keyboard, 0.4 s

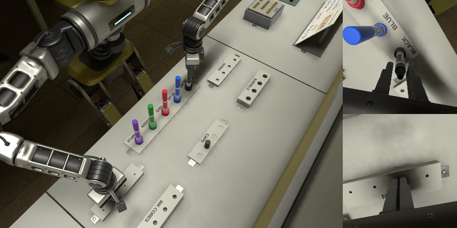R -189 872 243, 0 100 0, -61 0 -79, 3. L 75 789 717, 0 100 0, -2 0 100, 26. Base. Camera 906, 0 84 54, 100 0 0

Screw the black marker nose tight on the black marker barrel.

R> x3 L> q34
